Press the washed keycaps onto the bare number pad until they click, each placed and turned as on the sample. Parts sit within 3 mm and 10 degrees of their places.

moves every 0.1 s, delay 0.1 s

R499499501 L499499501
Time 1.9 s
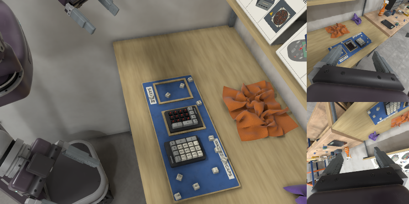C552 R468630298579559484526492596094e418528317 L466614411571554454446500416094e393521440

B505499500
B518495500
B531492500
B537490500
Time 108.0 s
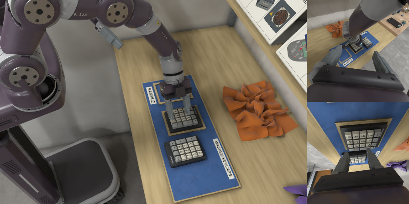C552 R520686381521587456591499542079e471580387 L482631415571554454446499416094e412537444

R470466477498483500515
R470468477498484499500
R471471477497484499500e465467479 Le499500500
R472474478497485499500e470469482 Le498500500
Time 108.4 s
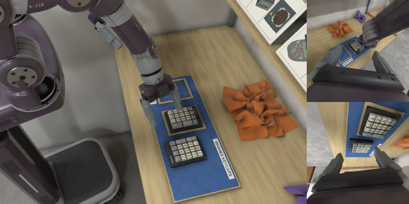C552 R506671370535585462575499567094e455565378 L482631415570554454446499416094e412537444

R476479482498488500500e477474486 Le498500500
R483486488499492500500e486482490 Le498500500
R492493493499496500500
R498497498
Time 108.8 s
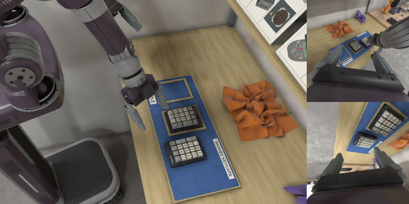C552 R501666365540585465567499574094e447557373 L482631415571554454446499416094e412537444

hold
hold
hold
hold
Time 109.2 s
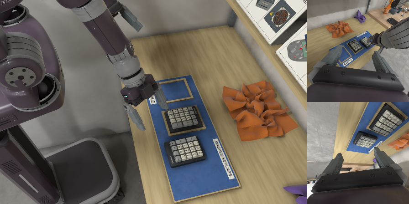C552 R501666365540585465567499574094e448556373 L482631415571554454446499416094e412537444

hold
hold
hold
hold
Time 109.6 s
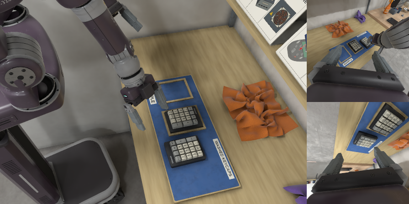C552 R501666365540585465567499574094e448556373 L482631415571554454446499416094e412537444

hold
hold
hold
hold
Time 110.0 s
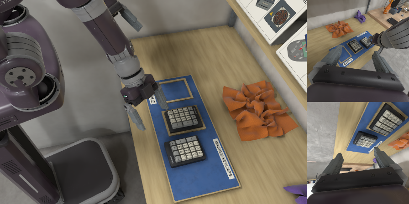C552 R501666365540585465567499574094e448556373 L482631415571554454446499416094e412537444

done
